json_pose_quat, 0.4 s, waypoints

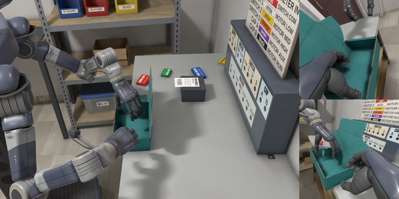R 388 -313 926, 9 60 -79, 85 37 37, 38, tips 15 20 125, 21 73 126, 4 73 126, -12 73 121, -27 76 109. L 443 -124 889, 0 -1 -100, -45 89 0, 82, tips 15 2 125, 21 -95 125, 4 -95 125, -12 -96 121, -28 -96 106. Base. Camera 340 -991 1614, 18 77 -61, 96 -26 -4
{"right": {"position": [0.388, -0.313, 0.926], "rotation": [0.122, -0.477, -0.818, -0.299], "gripper": 0.038, "thumb": [0.015, 0.020, 0.125], "index": [0.021, 0.073, 0.126], "middle": [0.004, 0.073, 0.126], "ring": [-0.012, 0.073, 0.121], "little": [-0.027, 0.076, 0.109]}, "left": {"position": [0.443, -0.124, 0.889], "rotation": [0.002, 0.234, -0.972, 0.003], "gripper": 0.082, "thumb": [0.015, 0.002, 0.125], "index": [0.021, -0.095, 0.125], "middle": [0.004, -0.095, 0.125], "ring": [-0.012, -0.096, 0.121], "little": [-0.028, -0.096, 0.106]}, "base": [0.000, 0.000, 0.000]}

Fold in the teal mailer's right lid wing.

{"right": {"position": [0.390, -0.320, 0.930], "rotation": [0.149, -0.558, -0.731, -0.363], "index": [0.021, 0.074, 0.126]}, "left": {"position": [0.453, -0.121, 0.849], "rotation": [0.000, 0.201, -0.980, -0.002], "index": [0.021, -0.096, 0.126], "little": [-0.027, -0.097, 0.107]}}
